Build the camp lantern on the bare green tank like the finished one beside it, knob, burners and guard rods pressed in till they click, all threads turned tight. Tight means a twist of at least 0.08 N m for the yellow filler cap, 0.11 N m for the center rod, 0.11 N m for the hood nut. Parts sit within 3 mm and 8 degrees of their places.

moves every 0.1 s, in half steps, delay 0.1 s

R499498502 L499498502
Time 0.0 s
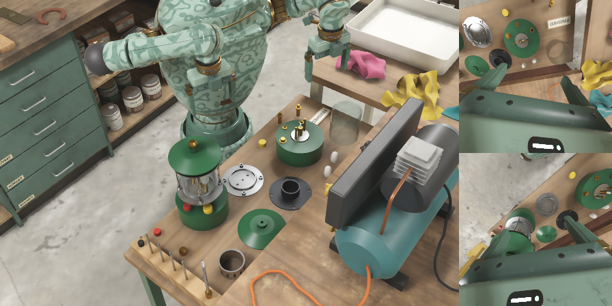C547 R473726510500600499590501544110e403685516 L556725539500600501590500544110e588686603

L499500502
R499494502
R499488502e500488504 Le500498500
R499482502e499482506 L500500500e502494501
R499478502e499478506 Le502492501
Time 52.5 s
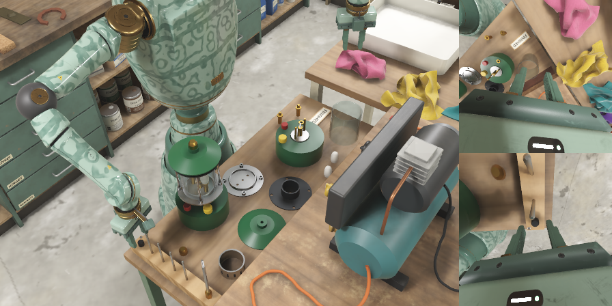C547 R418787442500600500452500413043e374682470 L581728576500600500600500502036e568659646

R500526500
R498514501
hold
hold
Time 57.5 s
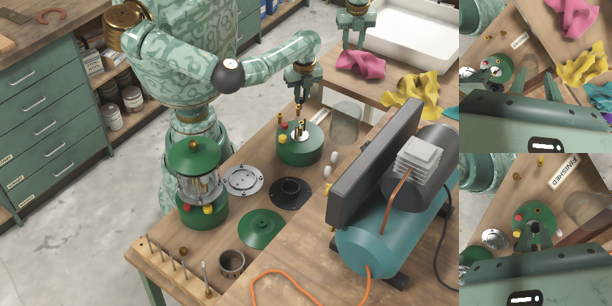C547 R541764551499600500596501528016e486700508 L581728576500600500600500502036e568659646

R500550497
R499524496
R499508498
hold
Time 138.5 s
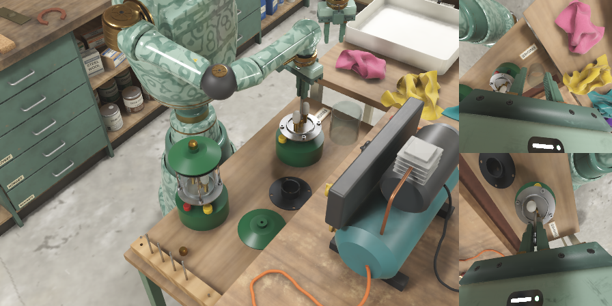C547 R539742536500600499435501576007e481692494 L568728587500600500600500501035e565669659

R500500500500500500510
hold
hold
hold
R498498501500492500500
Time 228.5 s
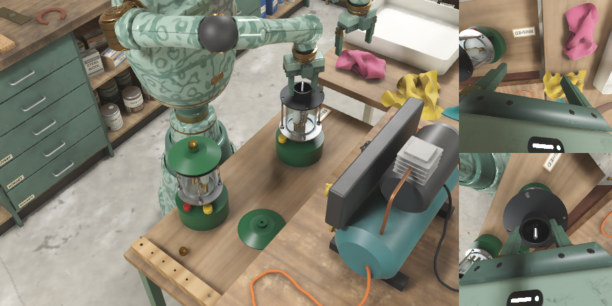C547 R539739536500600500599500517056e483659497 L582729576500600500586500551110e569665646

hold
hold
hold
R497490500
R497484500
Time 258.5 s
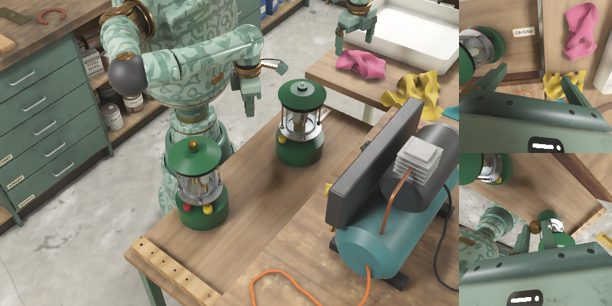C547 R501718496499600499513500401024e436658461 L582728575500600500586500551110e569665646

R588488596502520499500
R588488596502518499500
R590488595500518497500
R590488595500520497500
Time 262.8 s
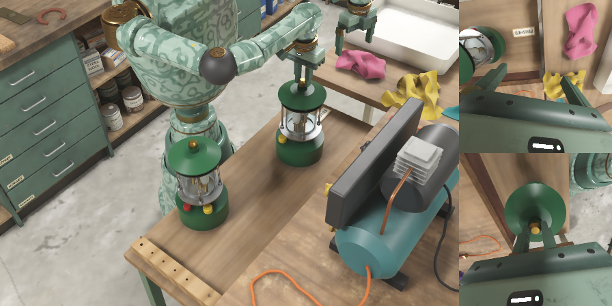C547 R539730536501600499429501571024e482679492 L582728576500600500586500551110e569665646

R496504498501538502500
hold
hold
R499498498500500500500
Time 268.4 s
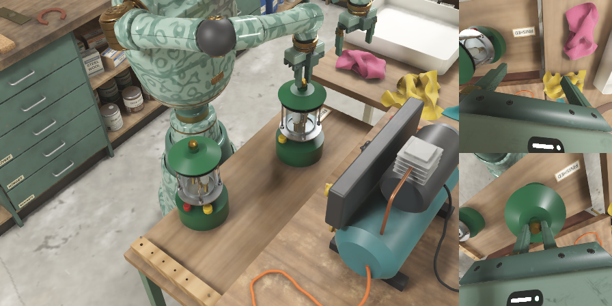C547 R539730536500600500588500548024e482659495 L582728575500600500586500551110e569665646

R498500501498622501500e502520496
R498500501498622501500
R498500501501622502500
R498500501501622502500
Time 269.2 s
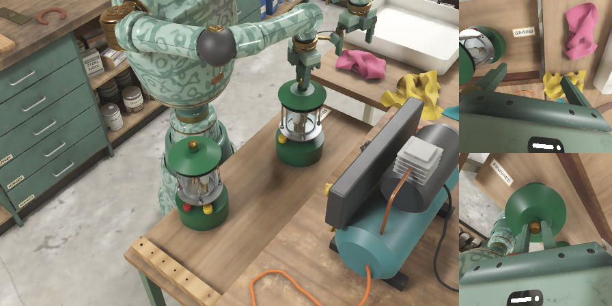C547 R539730536500600499528499404024e482665493 L582728576500600500586500551110e569665646

R500500500501622502500
R500500500500622500500
R500500500500622500500
R500500500500622500500e499528496
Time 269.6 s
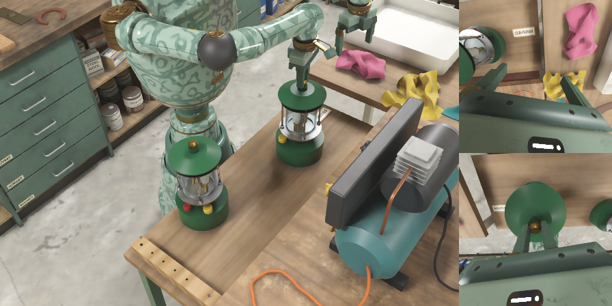C547 R539730536500600500444500417024e482668493 L582728576500600500586500551110e569665646

R499500498500622500500
R499500498500622503500
R499500498500624503500
R499502498498624501500
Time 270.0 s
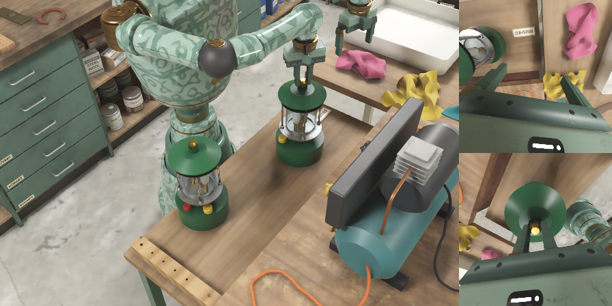C547 R539730536500600500400500492024e482673492 L582728576500600500586500551110e569665646

R499502498500622503500
R499502498500622503500
R499502498500606503500
R499502498501580502500
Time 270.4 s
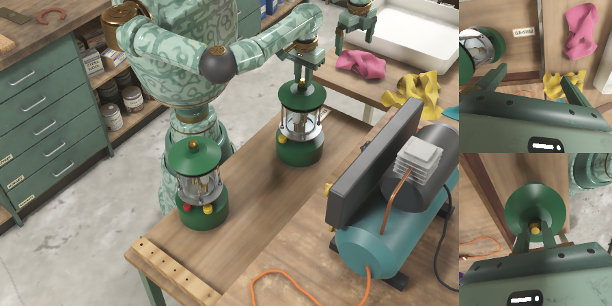C547 R539730536501600500431501572024e482678492 L582728576500600500586500551110e569665646

R497502500501548502500
R497502500501522502500
hold
hold
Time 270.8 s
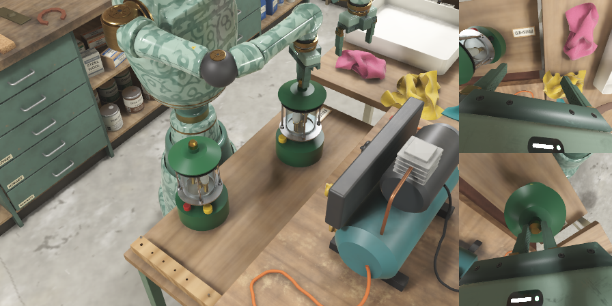C547 R539730536500600499465501594024e482680492 L582728576500600500586500551110e569665646

R497502500501498502511
hold
hold
hold
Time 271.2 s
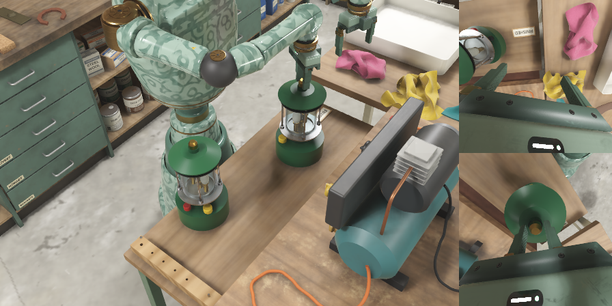C547 R539731536500600500465500594035e482680492 L582728576500600500586500551110e569665646

R498498501500494500500
R498496501500474500500
R500496500500448500500
R500498500502420499500e499490498
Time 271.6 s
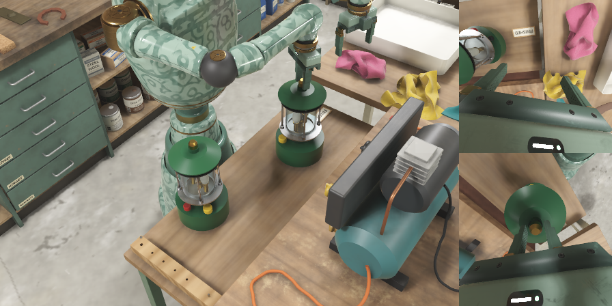C547 R539731536500600500458500591035e482680492 L582728576500600500586500551110e569665646

R498498501502398499500
R498500501500388497500
R498500501499388498500
R500498500500388500500
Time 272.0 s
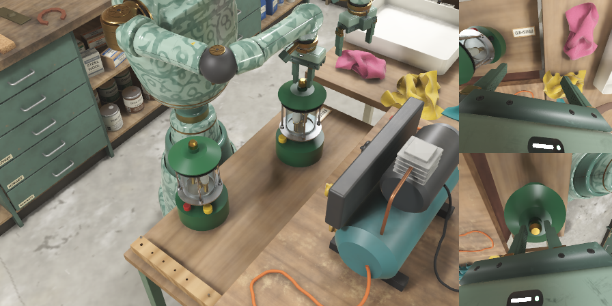C547 R539731536500600500410500544035e482676492 L582728576500600500586500551110e569665646

R500498500502386499500
R500498500502386499500
R498498501500388500500
R498498501499388498500
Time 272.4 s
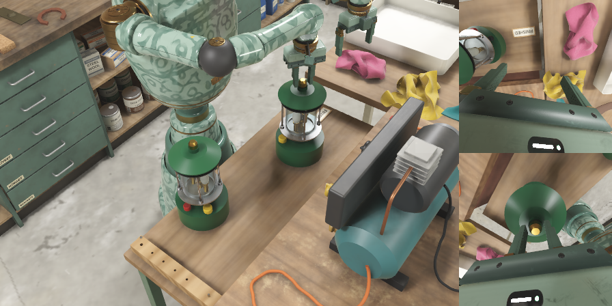C547 R539731536500600500407500464035e482671492 L582728576500600500586500551110e569665646

R498498501500386497500
R499500498502386499500
R500498500502388499500
R500500500500388500500
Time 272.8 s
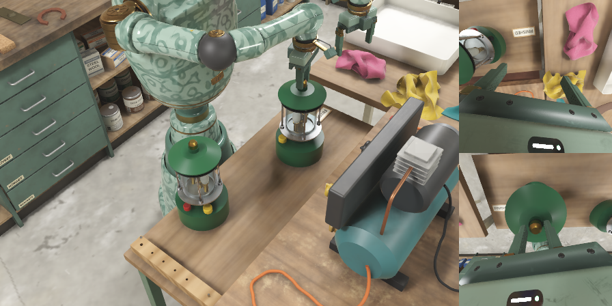C547 R539730536500600500463500407035e482667493 L582728576500600500586500551110e569665646

R498498501500386500500
R498498501502386499500
R498500501502388499500e501496502
R500500500502388499500
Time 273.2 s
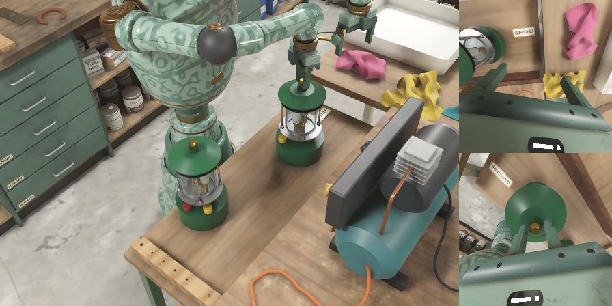C547 R539730536500600500543500410035e482663494 L582728576500600500586500551110e569665646

R500498500502386499500
R498498501499386498500
R498500501499386498500
R498498501500388500500
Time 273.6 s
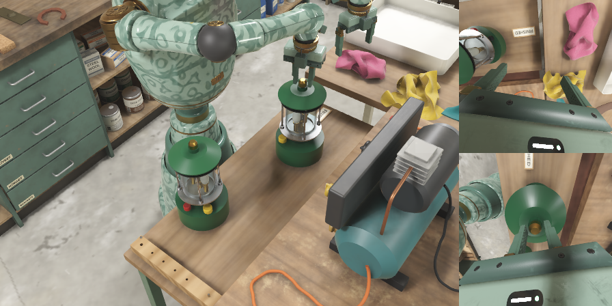C547 R539731536500600500595500470035e482662494 L582728576500600500586500551110e569665646

R500498500502388499500
R499500498502388499500
R499500498500386500500
R498498501500386500500
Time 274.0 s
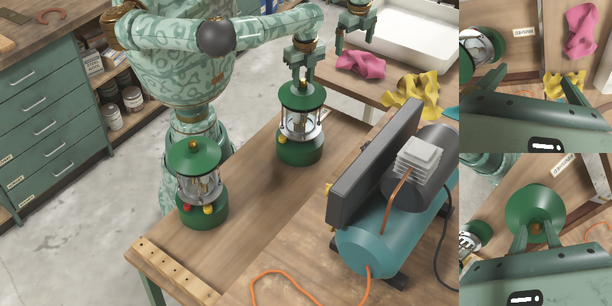C547 R539731536500600500587500549035e482659495 L582728576500600500586500551110e569665646

R498498501500392500500
R500498500500412500500
R500500500502436499500
R500500500502466499500
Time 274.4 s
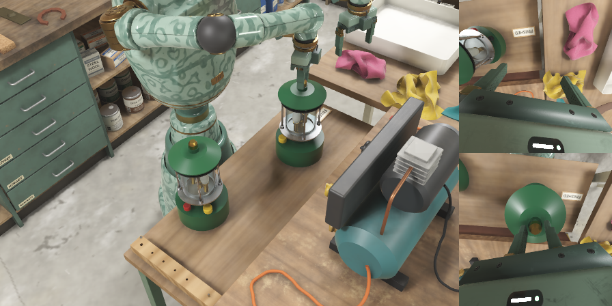C547 R539730536500600500530500595035e482658496 L582728576500600500586500551110e569665646

R498500501500490500466
hold
hold
hold
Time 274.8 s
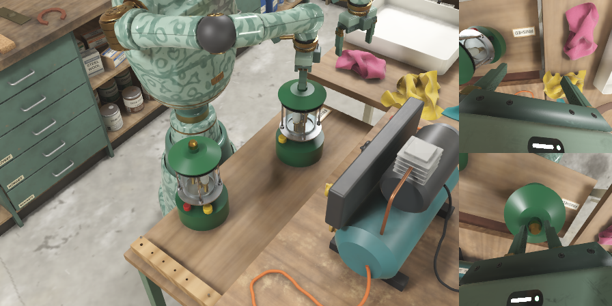C547 R539731536500600500515500599035e482658496 L582728576500600500586500551110e569665646

hold
hold
R498498501
hold
R498498501500504500500
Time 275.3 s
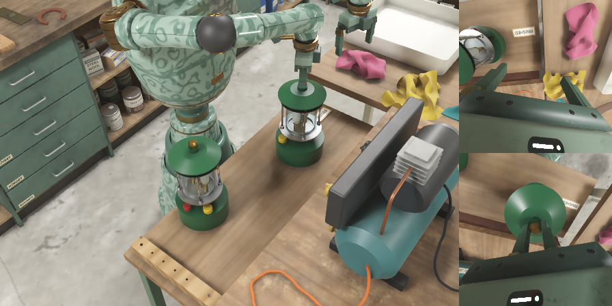C547 R539731536500600500516500599024e482658496 L582728576500600500586500551110e569665646

R498498501500524500500
R498500501500552500500
R498500501498584501500
R498500501498608501500
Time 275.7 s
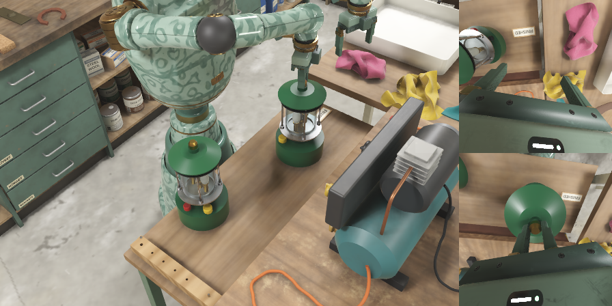C547 R539731536500600500549500587024e482658496 L582728576500600500586500551110e569665646

R498500501498620501500e499512496
R498500501498622501500
R498500501500622503500
R498500501500622503500
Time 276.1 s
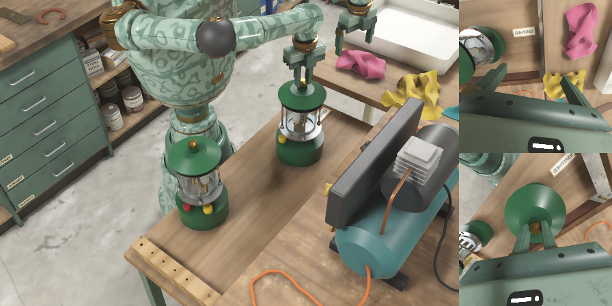C547 R539731536500600500598500518024e482660495 L582728575500600500586500551110e569665646

R498500501500624503500
R498500501500624503500
R498500501500622503500e503520498
R498500501501622502500
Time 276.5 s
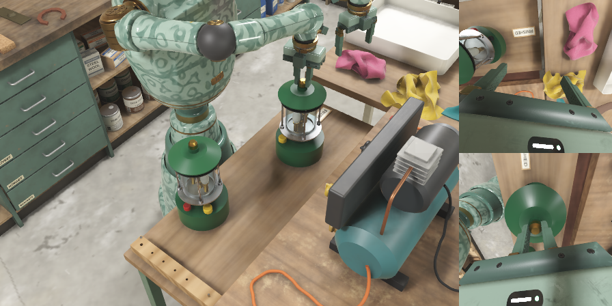C547 R539731536500600499582500443024e482662494 L582728576500600500586500551110e569665646

R500500500501622502500
R500500500501622502500
R500500500501622502500
R500500500501622502500
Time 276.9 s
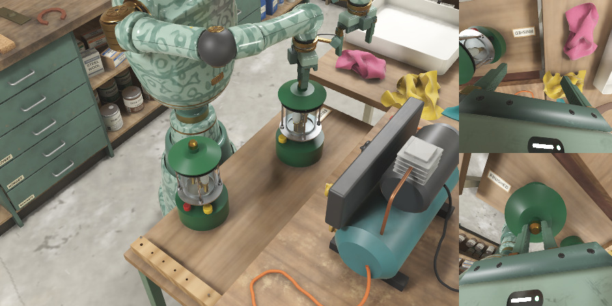C547 R539731536500600500509500400024e482665493 L582728576500600500586500551110e569665647

R500500500501622502500
R500500500500624500500
R500500500500624500500e500526497
R500500500498622501500
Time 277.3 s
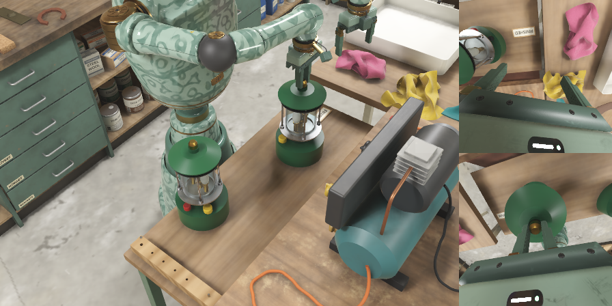C547 R539731536500600500428500431024e482668493 L582728576500600500586500551110e569665646

R500500500500622503500
R500500500500622503500
R499500498500622503500
R499500498500622503500
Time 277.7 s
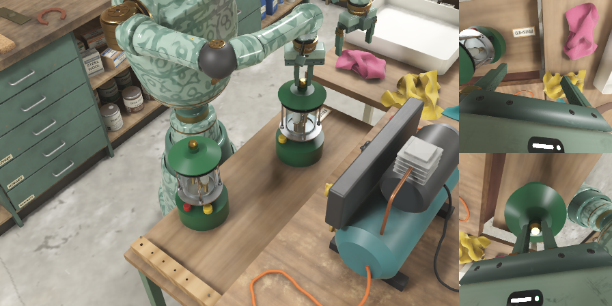C547 R539731536500600500401500512024e482673492 L582728576500600500586500551110e569665646

R499500498500622503500
R499500498500616503500e500530503
R497500500501594502500
R497500500501566502500
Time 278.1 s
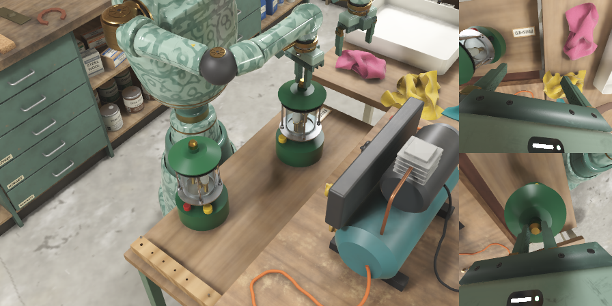C547 R539731536500600499444501583024e482678492 L582728576500600500586500551110e569665646

R497500500501534502500
hold
hold
R497500500501500502510
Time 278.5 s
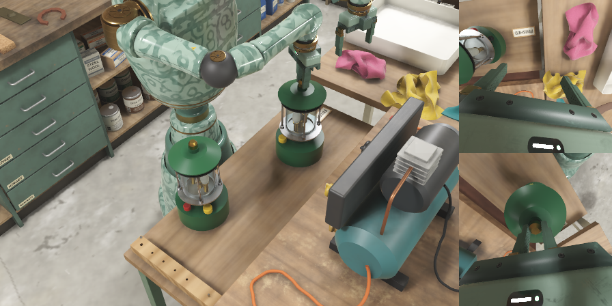C547 R539731536501600499463501593024e482681492 L582728576500600500586500551110e569665646

hold
hold
R500498500500484500500
R501498502500462500500
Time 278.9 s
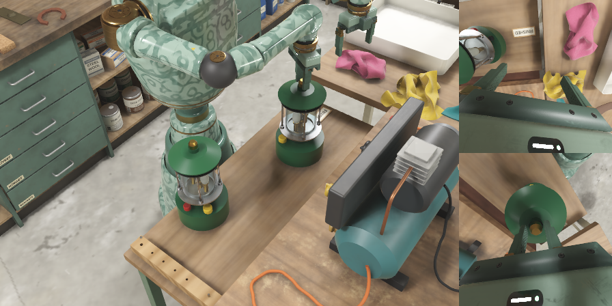C547 R539731536500600500463500593034e482681492 L582728575500600500586500551110e569665646

R500498503500430500500
R498498501502402499500
R498498501502384499500
R498498501502378499500
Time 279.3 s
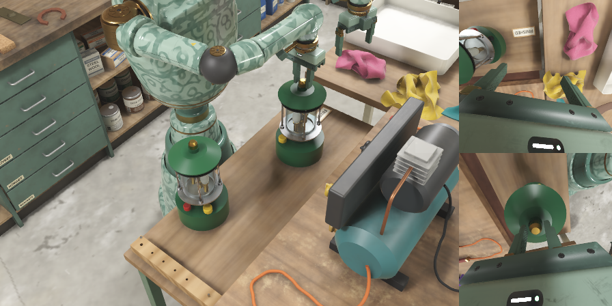C547 R539731536500600500419500558034e482678492 L582728576500600500586500551110e569665646

R500498500500378497500
R500500500500378497500
R498500501500378500500
R498498501500378500500
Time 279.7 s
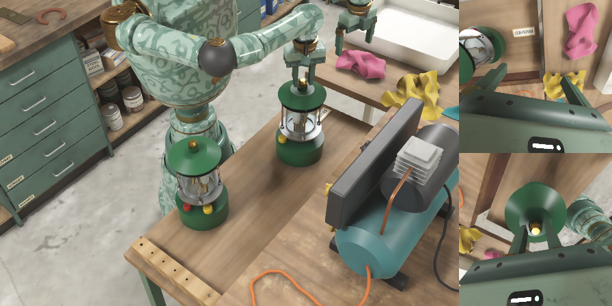C547 R539731536500600500404500474034e482672492 L582728576500600500586500551110e569665646

R498498501502378499500
R500498500502378499500
R500498500500378497500
R498498501500378497500
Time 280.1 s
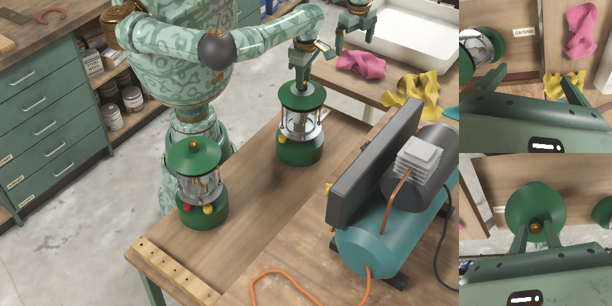C547 R539731536499600500459500409034e482667493 L582728576500600500586500551110e569665646

R498500501500378500500
R500500500500378500500e500492503
R500500500502378499500
R497498500502378499500
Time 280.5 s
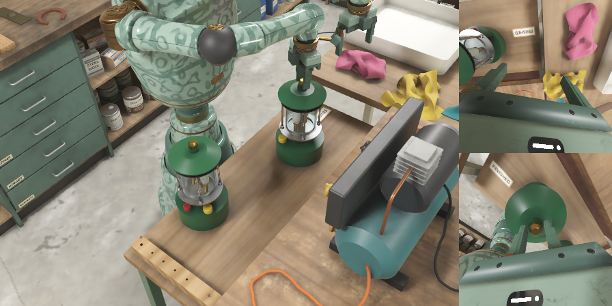C547 R539731536500600500545500411034e482664494 L582728576500600500586500551110e569665646

R497498500502378499500
R498498501500378497500
R500500500499378498500
R500498500500378500500
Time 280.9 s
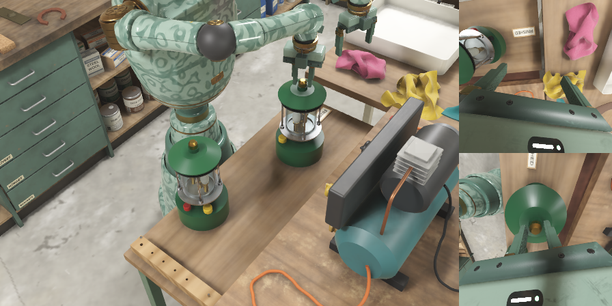C547 R539731536500600500598500479034e482662494 L582728576500600500586500551110e569665646

R500498500500378500500
R498500501502378499500
R498500501502378499500
R500498500500378500500
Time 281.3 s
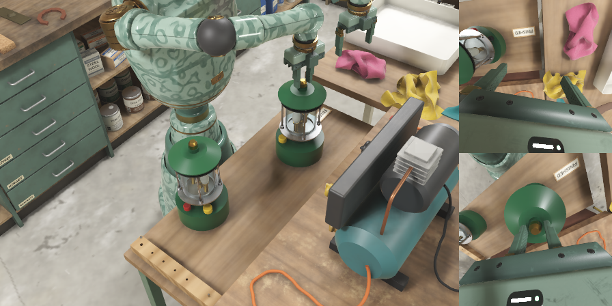C547 R539731536500600500578500563034e482659495 L582728576500600500586500551110e569665646

R500498500500394500500
R498500501500420500500
R498500501500452500500
R500498500500480500466
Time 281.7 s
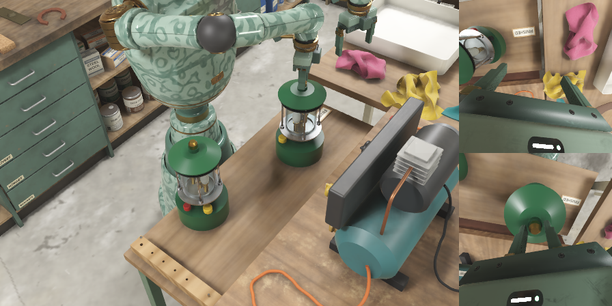C547 R539731536500600500521500598034e482657496 L582728576500600500586500551110e569665646

hold
R498498501
hold
hold
R498500501500514500500
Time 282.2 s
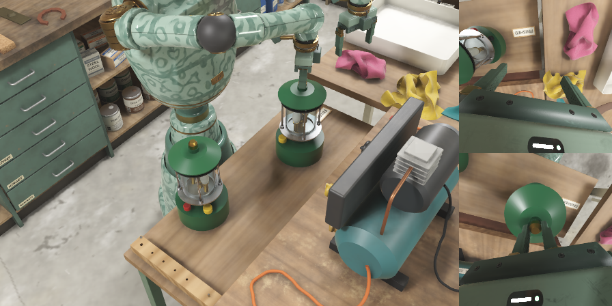C547 R539731536500600500516500599024e482657496 L582728575500600500586500551110e569665646

R498502501500536500500
R498506501500566500500
R498508501500594500500
R498508501498612501500e501520494
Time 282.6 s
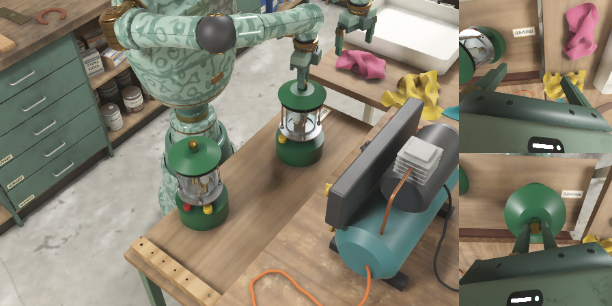C547 R539731536500600500548500587024e482658496 L582728576500600500586500551110e569665646

R498508501498616501500e502518496
R498508501501616502500e502516496
R498508501501616502500e503516498
R500508503500616503500e500516497
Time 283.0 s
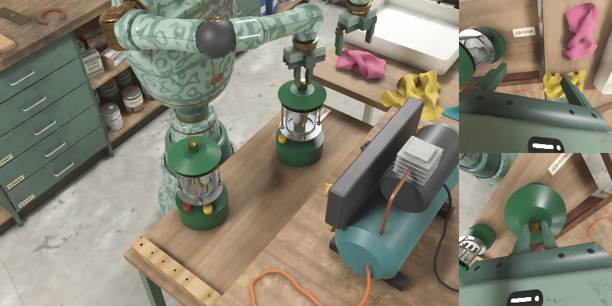C547 R539731536500600500597500523024e482660495 L582728576500600500586500551110e569665646

R500508503500616503500e502516499
R500508503500618503500e499518496
R500508503501618502500
R500508503501616502500
